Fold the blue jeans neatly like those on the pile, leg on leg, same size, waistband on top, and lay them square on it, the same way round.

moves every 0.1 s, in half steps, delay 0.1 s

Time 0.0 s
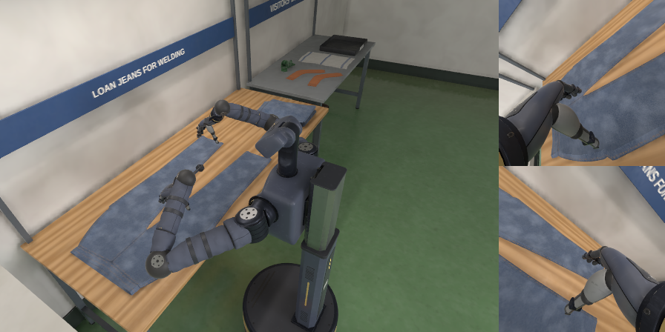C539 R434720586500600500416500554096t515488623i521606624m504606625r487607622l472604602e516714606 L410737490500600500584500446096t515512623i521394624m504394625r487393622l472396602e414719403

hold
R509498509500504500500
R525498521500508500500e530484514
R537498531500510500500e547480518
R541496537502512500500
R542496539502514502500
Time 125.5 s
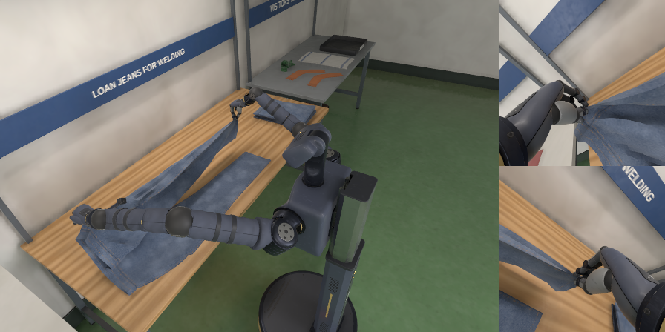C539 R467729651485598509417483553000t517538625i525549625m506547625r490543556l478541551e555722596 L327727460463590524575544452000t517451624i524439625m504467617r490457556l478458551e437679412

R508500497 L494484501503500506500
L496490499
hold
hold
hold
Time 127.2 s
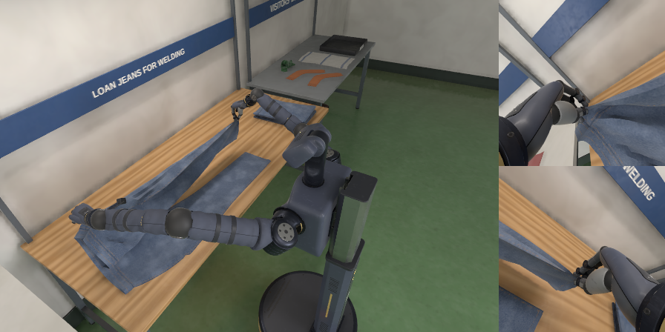C539 R469732650485599509417483553000t517538625i525549625m506547625r490543556l478541551e558724597 L327729460462589525575545452000t517451624i524439625m504467617r490457556l478458551e437680411

R517522492 L511526490497500496500
R519522491 L515528488497500496500
R519522489 L516528486497500494500
R520522487 L516526486497500494500
R522522487 L518524485495500495500
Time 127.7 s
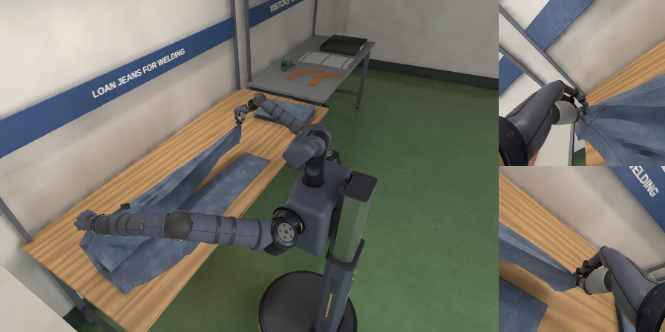C539 R472738647485598509417483553000t517538625i525549625m506547625r490543556l478541551e565729597 L331736457466591522577541451000t517451624i524439625m504467617r490457556l478458551e437680409

R524522487 L520522485495500495500
R526520486500500502500 L522520483497500494500
R528518484e546504500 L526520480497500494500
R530516482 L529516478497500494500
R532516482502500502500 L533514477495500495500
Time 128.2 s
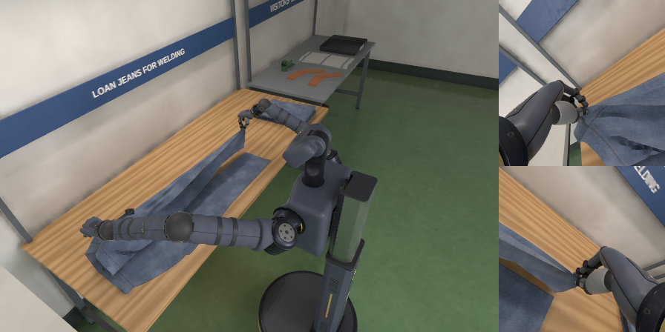C539 R478743643484598510417482553000t517538625i525549625m506547625r490543556l478541551e575731597 L337743454471594519579535450000t517451624i524439625m504467617r490457556l478458551e439677405

R532516482 L535514475
R534518481 L537514475495500495500
R532516480500500502500 L537514475
R532518480 L535514477497500494500
R530518482500500502500 L533516477497502492500
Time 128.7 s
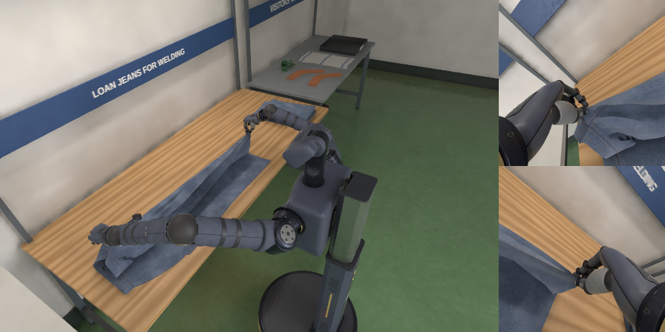C539 R486748638483598511417479552000t516538625i525549625m506547625r490543556l478541551e588731595 L346747448474595516580531449000t517451624i524439625m504467617r490457556l478458551e443673399

R528518484 L531516478495502493500
R528520484500500502500 L529520478495504495500
R526520484 L528520482496508497500
R526520482502500502500 L526522480495508495500
R524520485 L524522483497508494500
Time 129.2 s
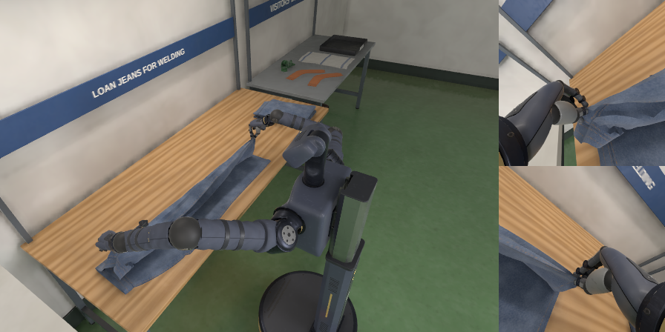C539 R493753634481597512418478552000t516538625i525549625m506547625r490543556l478541551e599727593 L354752443480597514579525444000t517451624i524439625m504467617r490457556l478458551e445672394

R522520487500500502500 L524522485497508494500
R520520487500500502500 L522522485497508494500
R520518487500500502500 L520522485497506496500
R518518487500500502500 L518522487497506496500
R519518489500500502500 L518520487497506496500
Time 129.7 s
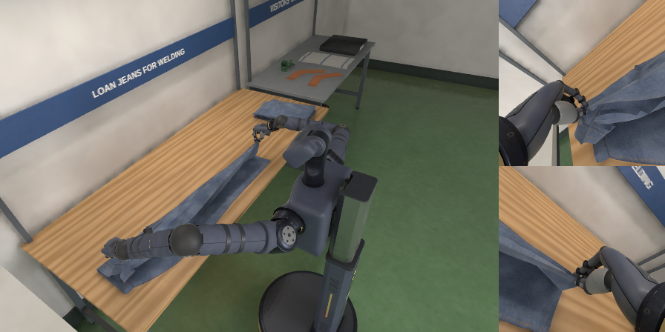C539 R498759631479597513418475552000t516538625i525549625m506548625r490543556l478541551e606722591 L360758439484598513577520439000t517451624i524439625m504467617r490457556l478458551e446674389

R517516490 L517518490496506497500
R511510494 L511510492
hold
hold
hold
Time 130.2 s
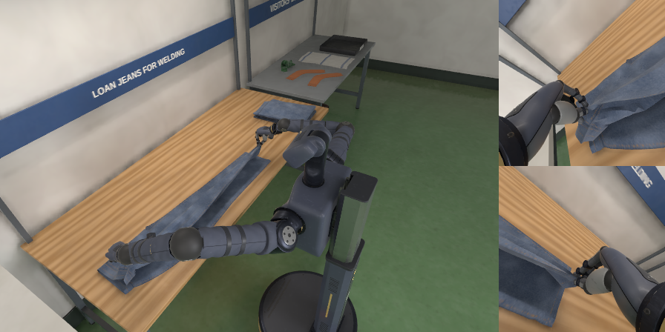C539 R500761629478597514419475552000t516538625i525549625m506548625r490543556l478541551e609719590 L362761437487598511575517436000t517451624i524439625m504467617r490457556l478458551e446675388

hold
hold
hold
hold
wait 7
R505506495502500502500 L504504497
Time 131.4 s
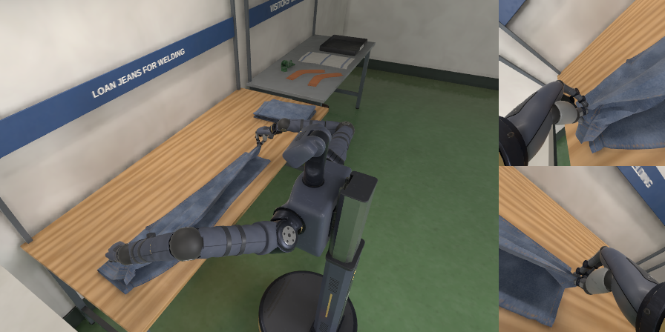C539 R500761629478597514419475552000t516538625i525549625m506548625r490543556l478541551e609719590 L362761437487599511575517436000t517451624i524439625m504467617r490457556l478458551e446675388

R511512492503500504500 L509510495500502500500
R515516490503500504500 L511514492
R517518490503500504500 L511514492500502500500
R517520490503500504500 L513516492500502500500
R517522492503500504500 L513518492500502500500
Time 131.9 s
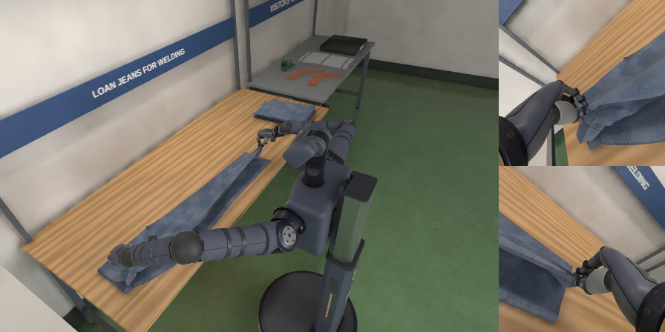C539 R503765627475596516419471551000t516538625i525549625m506548625r490543556l478541551e612714589 L364764436487599511574517435000t517451624i524439625m504467617r490457556l478458551e447677385

R517524490503500504500 L511520492500504500500
R517528490503500504500 L511522492
R515528490503500506500 L511522490
R513528490503500506500 L509522493500502500500
R513528492503500504500 L509524495
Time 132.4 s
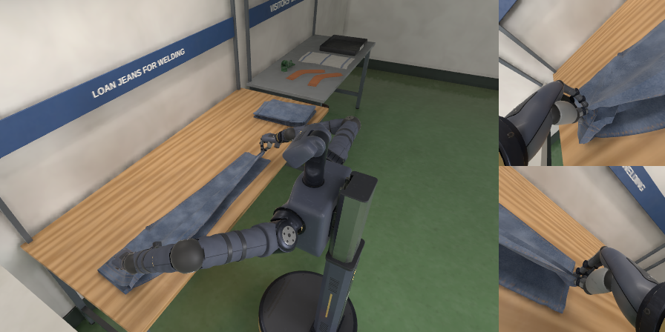C539 R506771625471594519421466551000t516539625i525549625m506548625r490543556l478541551e614709588 L367770434487599511573517434000t517451624i523439625m504467617r490457556l478458551e447681381

R513528492503500504500 L509524495500502500500
R511528492503500506500 L507522495500504500500
R509526493503500506500 L505522495
R507524495503500504500 L505522495500502500500
R505524495503500504500 L503520496
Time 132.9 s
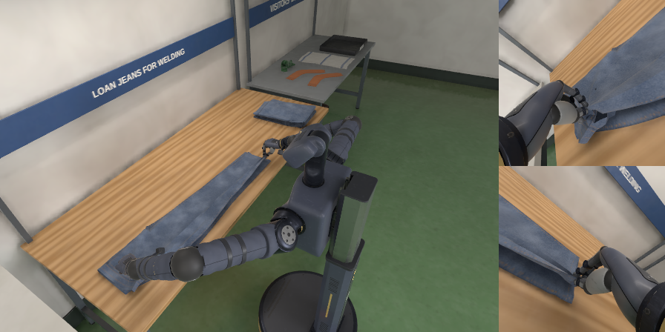C539 R509779623467592521422461550000t516539625i525549625m506548625r490543556l478541551e615710587 L369776433487599512571517432000t517451624i523439625m504467617r490457556l478458551e446686379

R505522495503500504500 L504518497500502500500
R504518497503500504500 L502514498
R502510500 L502510498
R502504500
hold
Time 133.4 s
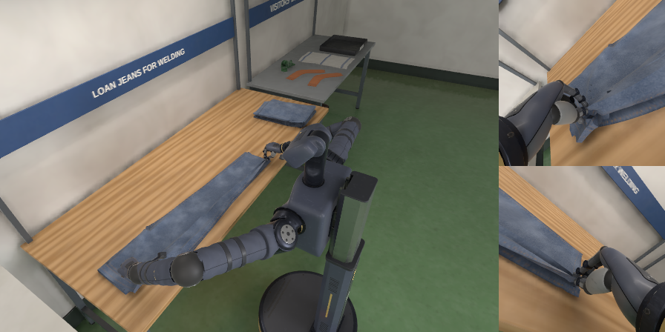C539 R510783623465591523424458549000t516539625i525549625m506548625r490543556l478541551e615711587 L370780432487599512571517431000t517451624i523439625m504467617r490457556l478458551e446689378

hold
Rt504538480 Lt503469482m500501499
R502500498t502524489i496494497m500496495r500499502l500499501 L500500500t501484491i499508497m501489504r500501502l500500501
Rt499495499i500514502m501519501r500499503l501499503 L502502500t498516501i500491500m502466509r500502505l501502505
R504500497t498473500i500531501m501532501r500498508l501498507 Lt498538502i500479500m502455509r501504507
Rt498466500i501531499m500529501r500499505l500499505 L502502498t499539503i500477500m501459505r500502507l501502506
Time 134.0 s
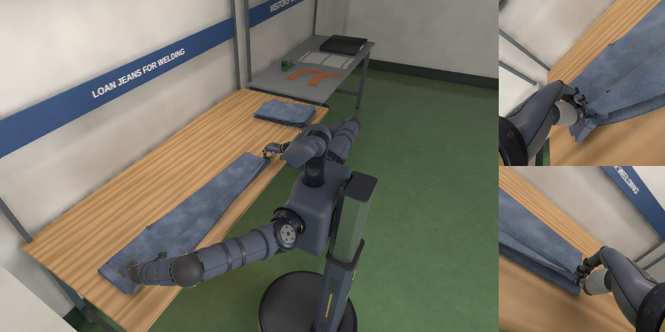C539 R510783622465591523424458549016t516533624i525563627m507565626r490542560l479540554e615711587 L370781432487599512571517431015t516463624i524430625m506438625r490459561l479460555e446689377

R504502497t499474500i499521498m499521499 L502502500t499528500i500485500m500478500
R504502497t500490499i499509498m500509499r500500502l500500502 L502504500i500495500r500499503l500500502
Rt500499500i499503500 Lt499504499l500500501
R502500498r500500502 L502502498i500501500r500500501l500500501
R504502497r500500502l501500501 L502502500
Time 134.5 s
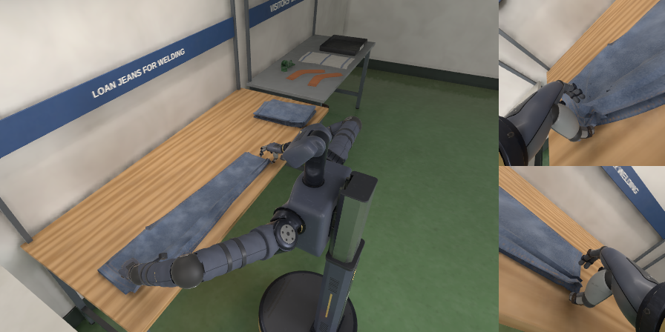C539 R511783622465591523424458549061t515509624i524585625m507585625r490541564l478539558e615710587 L371781432487599512571517431060t515490624i524415625m506416625r490460566l479461559e446690377

R504502497r500499501 L502502500
R504498497r500499501l500500501 L502500500
R509484495 L502492498
R515470494 L502480498
R514462496500498498500 L502472498
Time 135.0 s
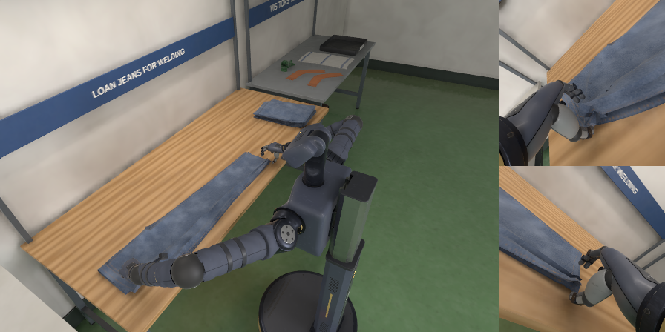C539 R513780621465591523424458549060t514509625i524585626m507585625r490540566l478539560e617706586 L371780432487599512571517431060t515490624i524416625m506416625r490460566l479461560e447688377

R510460501497496496500 L502470498
R507462505495492493500 L500466498
R505462507494490489500 L500464498e510478499
R501460510494488485500 L498464498500504498500e508478503
R499458508492488485500 L498464498497508496500e504474512
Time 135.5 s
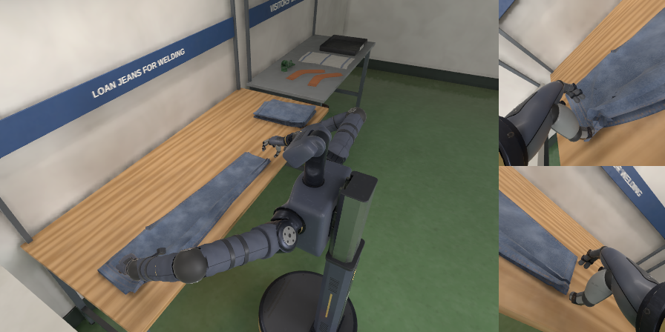C539 R515770622471594517417467545060t515509625i524585626m507585625r490540566l478539560e615692584 L371771431488599512570517431060t515490624i524416625m506416625r490460566l479461560e449682377

R493460509492488485500 L496462501496508497500
R492462513494488485500 L496462501496508497500
R490466515492488485500 L494462501496508497500
R488470516492488487500 L494464501496508497500
R484474516494488487500 L494466501497508496500
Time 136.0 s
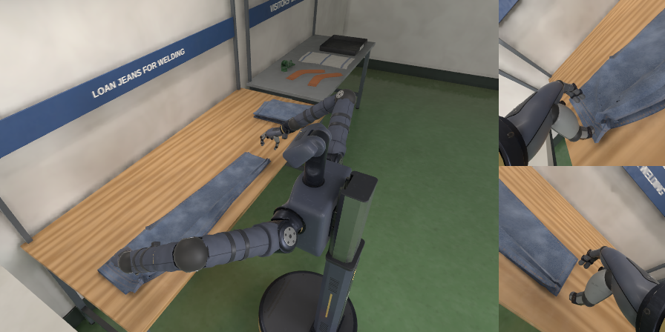C539 R513761625483598508409482536060t515509625i524585626m507585625r490540566l478539560e596668582 L370761431491599509565512425060t515490624i524416625m506416625r490460566l479461560e450674382

R482478519494490489500 L494470503497508496500
R483484521494492489500m500499500 L494472503497506496500
R482488519497492490500 L496476503497506496500
R489492512 L498486500
hold
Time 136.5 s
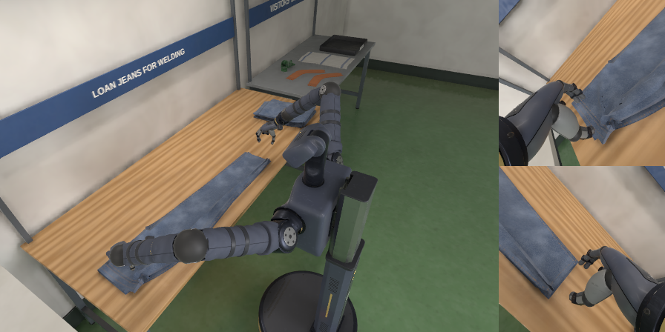C539 R509757629492600503405491529060t515509625i524585626m507584625r490540566l478539560e580660581 L369754431495600507561509421060t515490624i524416625m506416625r490460566l479461560e450671385

hold
hold
hold
hold
hold
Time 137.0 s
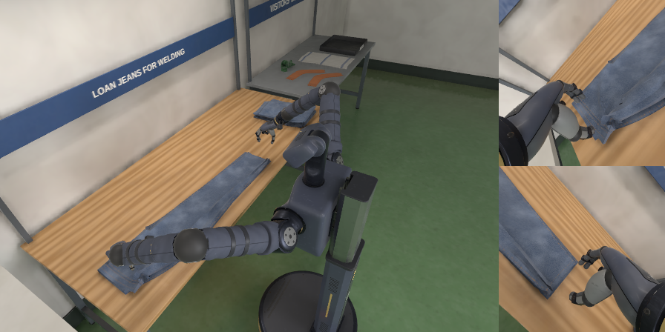C539 R509757629492600503405491530060t515509625i524585626m507584625r490540566l478539560e580660581 L369754431495600507561509421060t515490624i524416625m506416625r490460566l479461560e450671385

L500500500
R500500500
L498500500
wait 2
B503500500
B513500500
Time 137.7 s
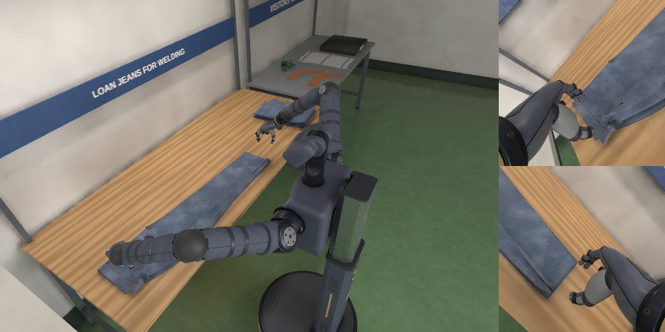C539 R509757629491600503405491530060t515509625i524585626m507584625r490540566l478539560e580660581 L368754431495600507561509421060t515490624i524416625m506416625r490460566l479461560e449672385

B528500500
R494504503498500498500 B542500500
R491506505 B552500500
B558500500
L500500500 B560500500
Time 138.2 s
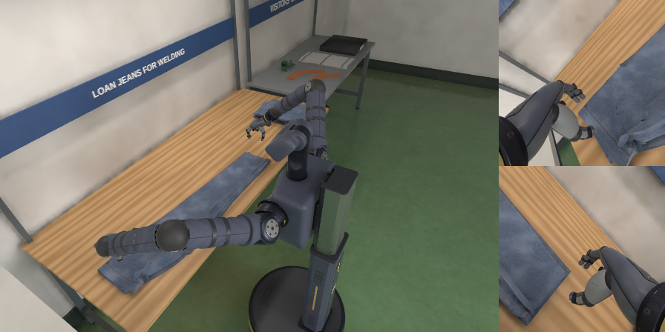C539 R490757642492600502405492530060t515509625i524585626m507584625r490540566l478539560e560660593 L349754444495600507561509421060t515490624i524416625m506416625r490460566l479461560e430672397

B558500500
B552500500
B542500500
B530500500
B515500500
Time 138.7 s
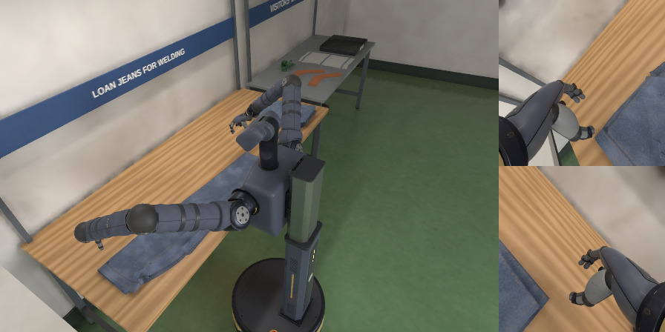C539 R468757656492600502405492530060t515509625i524585626m507584625r490540566l478539560e539660606 L327755458495600507561508421060t515490624i524416625m506416625r490460566l479461560e409672411

hold
hold
hold
hold
hold
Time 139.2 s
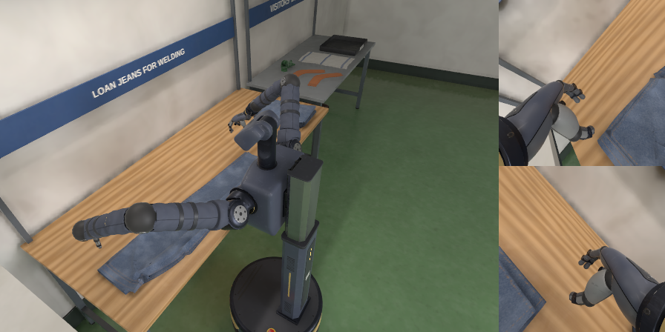C539 R468757656492600502405492530060t515509625i524585626m507584625r490540566l478539560e538660607 L327754458495600507561509421060t515490624i524416625m506416625r490460566l479461560e408672411

hold
hold
hold
hold
hold
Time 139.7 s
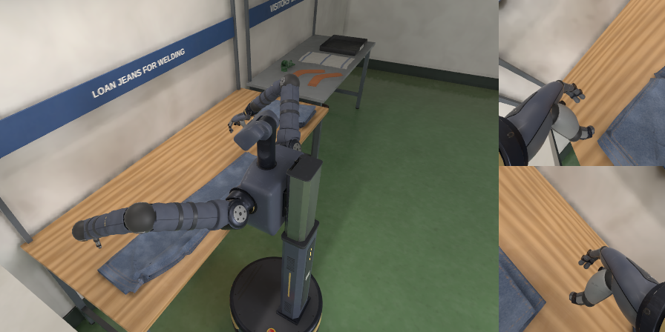C539 R468757656492600502405492530060t515509625i524585626m507584625r490540566l478539560e538660607 L327754458495600507561509421060t515490624i524416625m506416625r490460566l479461560e408672411

Rt500499500i500501500m500501500
Rt500493501i499508501m499505501r500499505l501499502
Rt500486500i498514500m499512501r499505532l502496516
Rt501482498i497514499m498518500r495534553l498514541
Rt501486498i498512498m498516499r497564546l493549544
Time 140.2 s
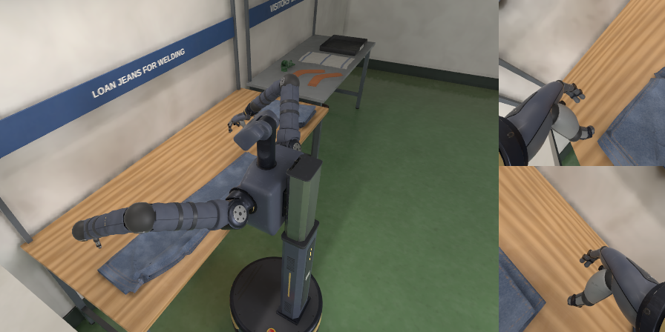C539 R468757656492600502405492530086t515496625i522598626m506596626r489546601l480536581e538660607 L327754458495600507561509421060t515490624i524416625m506416625r490460566l479461560e408672411

Rr499559521l492563525
Ri500504499r501528502l494546502
Rr501512498l500520494
Rm500501500l501508496
Rl500507496
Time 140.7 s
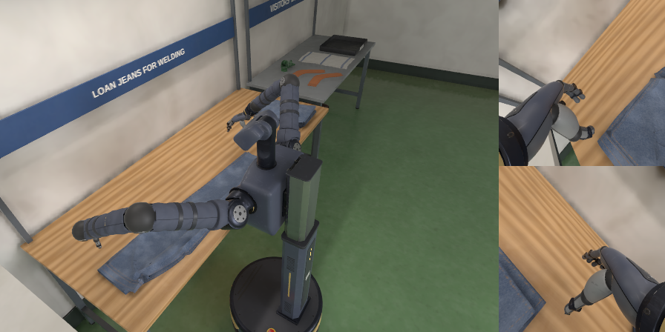C539 R468757656492600502405492530096t515488623i521606624m504606625r488606622l473601604e538660607 L327754458495600507561509421060t515490624i524416625m506416625r490460566l479461560e408672411

R503500506502502502500
R506498513504506501500
R513498520506508503500e508500499
R518498526510512503500e510500499
R525502533512516500500e516502500
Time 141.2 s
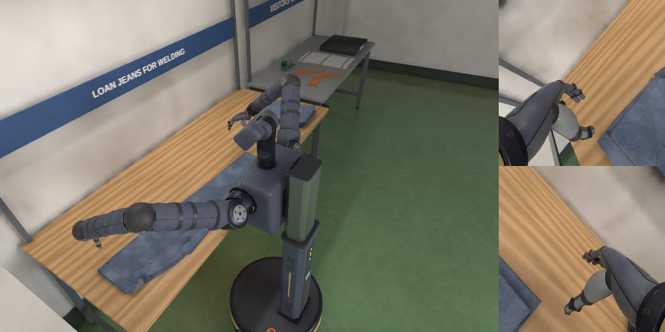C539 R470756660490599508407488535096t515488623i521606624m504606625r488607622l472602603e540660607 L327754458495600507561509421060t515490624i524416625m506416625r490460566l479461560e408672411

R533502538512520500500e520504501
R544506543514522498500e524506501
R556512543513526494500e526508501
R570518541511530488500
R583524533508532483500e532510500
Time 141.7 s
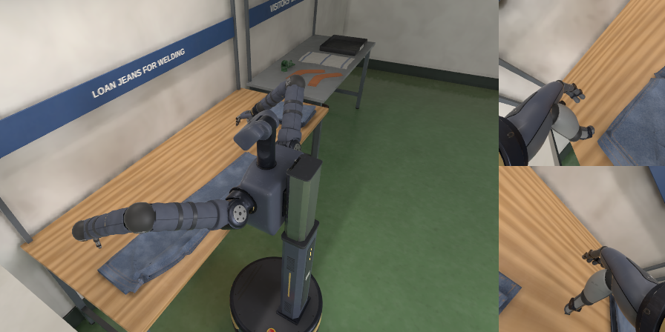C539 R484759671498598520417487554096t515488623i521606624m504606625r488607622l472602603e547662607 L327754458495600507561509421060t515490624i524416625m506416625r490460566l479461560e408672411

R596532523505532477500e536512499
R602540508499530474500e536516499
R588528506497520474500e542522500
R567518505497508474500e549528502
R551512501495496474500e549534504
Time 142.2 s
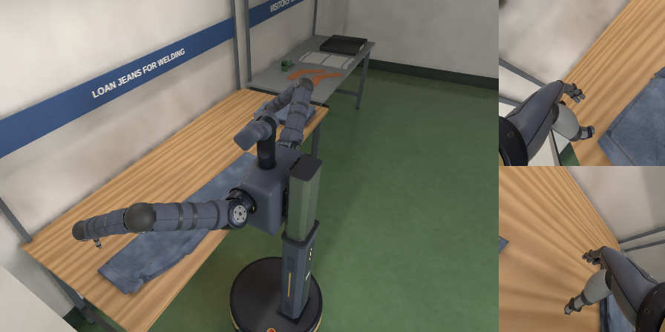C539 R508766675523595518429504570096t515488623i521606624m504606625r488607622l472602603e558667607 L327754458495600507561509421060t515490624i524416625m506416625r490460566l479461560e408672411

R544516494491488475500e547538504
R536520485487484476500e543542504
R527522474483478476500e539546505
R518522465477472479500e535548505
R509522458474466483500e531550506
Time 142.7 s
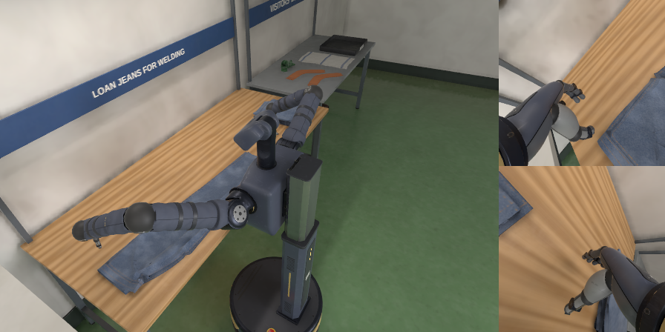C539 R518772669541591511421529555096t515488623i521606624m504606625r488607622l472602603e570679608 L327754458495600507561509421060t515490624i524416625m506416625r490460566l479461560e408672411

R498522452470460490500e527552506
R489518447469454494500e521554509
R480514444469450498500e515554510
R472508443470446504500e511552509
R468502444471444510500e507552509
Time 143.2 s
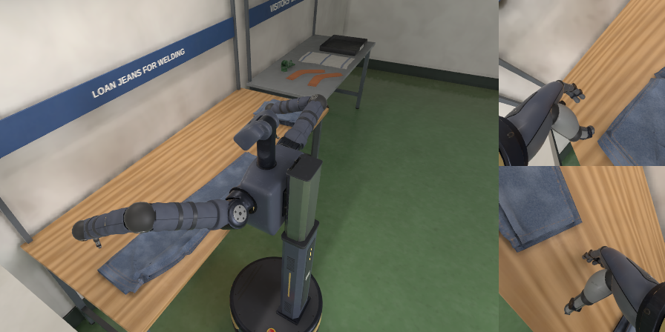C539 R514776654541591504409541507096t515488623i521606624m504606625r488607622l472602603e575693610 L327754458495600507561509421060t515490624i524416625m506416625r490460566l479461560e408672411

R465496446472442514500
R463492447474442518500
R461488451477444521500
R461484453481446523500
R464482456483448524500
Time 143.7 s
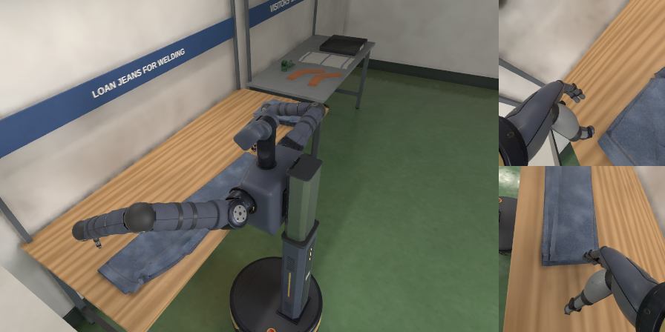C539 R503774640524597501415521451096t515488623i521606624m504606625r488607622l472602603e574704613 L327754458495600507561509421060t515490624i524416625m506416625r490460566l479461560e408672411

R469480462485452526500
R471480468487458526500
R474482471489464522500
R478482475491470519500
R483484478494476517500
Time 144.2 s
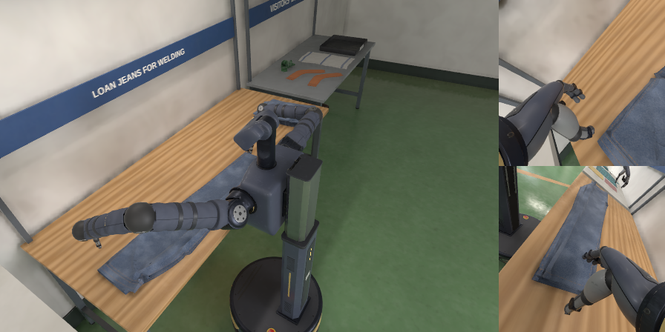C539 R494769631502600495438497422096t515488623i521606624m504606625r488607622l472602603e572711615 L327754458495600507561509421060t515490624i524416625m506416625r490460566l479461560e408672411

R488488483496482513500
R490492489497488508500
R496496497499494504500
R500500500498498502500
R500500500
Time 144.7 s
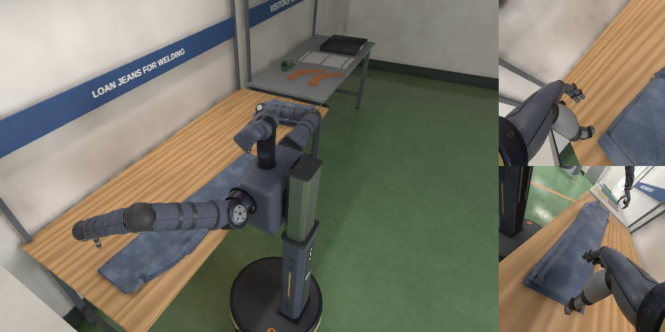C539 R492767629495600493447491416096t515488623i521606624m504606625r488607622l472602603e571713615 L327754458495600507561509421060t515490624i524416625m506416625r490460566l479461560e408672411

R500500500500500500500
hold
R500502500t500506501i500489501m500493500r500493500l500494503
R500506500t500511501i500484501m500488500r500488500l500489505
R500512498t500515501i500486500m500488500r500489500l500489505
R500514498t499513500i500495500m500488500r500489500l500495502
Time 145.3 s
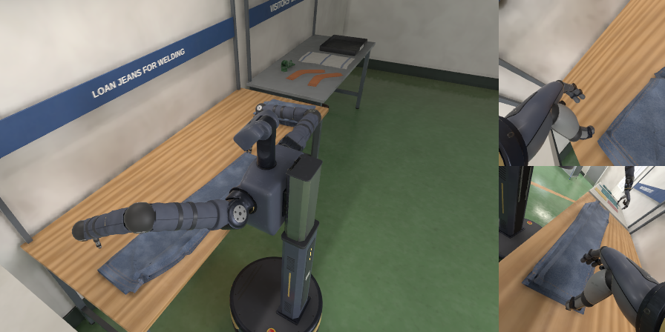C539 R492768629495600493446491416079t516499624i521591625m504595625r488596622l473591609e571714615 L327754458495600507561509421060t515490624i524416625m506416625r490460566l479461560e408672411

R500516498t499503500i500499500m500494500r500491500l500498500
R500516498t500508500i500492500r500493500l500498500
R500518498t500502500i500498500m500498500r500499500l500499500
R500518500t500508500i500496500m500497500r500498500
R500518500t501520498i500491500m500492499
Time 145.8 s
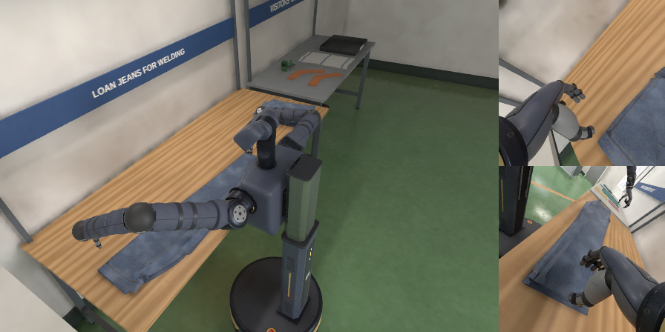C539 R492773628495600493447491416063t515509624i521586625m504588625r488588622l473588609e570715615 L327754458495600507561509421060t515490624i524416625m506416625r490460566l479461560e408672411

R500520498t500501500i500499500m500499500
R500520498t500494500i500503500m500500501
R500520498
R500520500t500495500
R500520500m500500499
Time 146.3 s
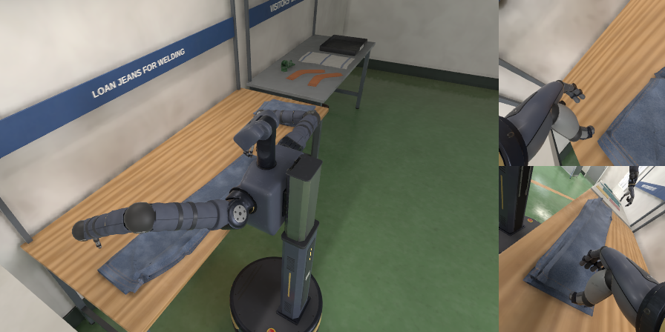C539 R492778628495600493447491416061t515509624i521585625m504586626r488586622l473588609e570717616 L327754458495600507561509421060t515490624i524416625m506416625r490460566l479461560e408672411

R500520498
R500520498
R498518500
R498518500e496502503
R500518500
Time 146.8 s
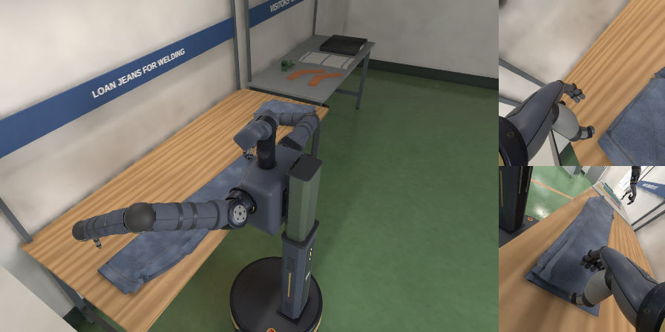C539 R491783628495600492447491416062t515509624i521585625m504586625r488586622l473588609e569719616 L327754458495600507561509421060t515490624i524416625m506416625r490460566l479461560e408672411

R500514500
R502514498
R500514500
R500512500
hold
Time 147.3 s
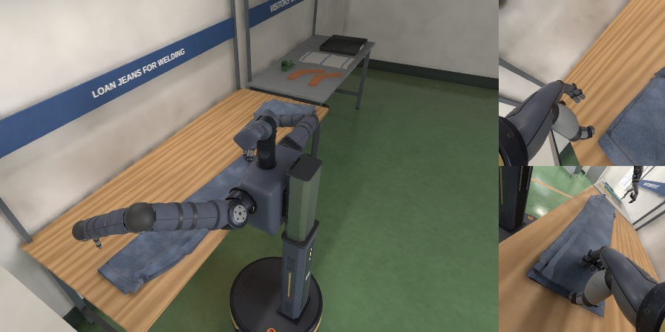C539 R492787628495600493447491416062t515509624i521585625m504586625r488586622l473588609e568720616 L327754458495600507561509421060t515490624i524416625m506416625r490460566l479461560e408672411

hold
R500504498
R498508498
R498508498
hold
hold
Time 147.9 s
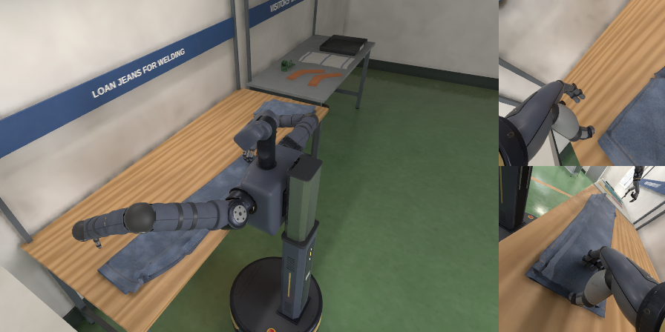C539 R491787628495600493446492416063t515507624i521585625m504586625r488586622l473588609e568720616 L327754457495600507561509421060t515490624i524416625m506416625r490460566l479461560e408672411

Rt500506500i500495500m500495500r500495500l500495500
hold
R500508498i500495500m500495500r500495500l500496500
R497506494t500506500i500495500m500495500r500495500l500496500
R497506492i500495500r500495500l500495500
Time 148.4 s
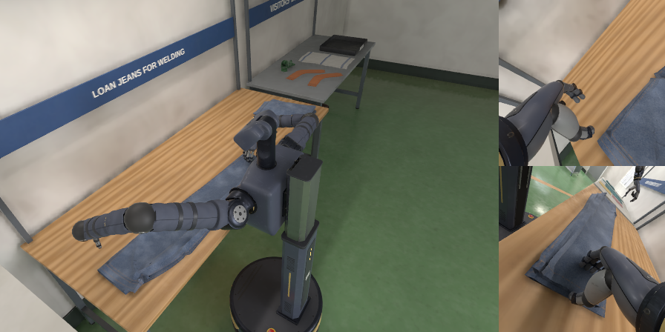C539 R491788627496600494446492416055t515510624i521579625m504580625r488580622l473582609e568720616 L327754458495600507561509421060t515490624i524416625m506416625r490460566l479461560e408672411

R495506493496500503500i500495500m500496500r500495500
R495506493494500503500t500506500i500495500m500496500r500495500l500496500
R495506493i500495500m500496500r500495500l500496500
Ri500495500m500496500r500495500l500496500
R495506493496498503500t500506500i500495500m500496500r500495500l500496500
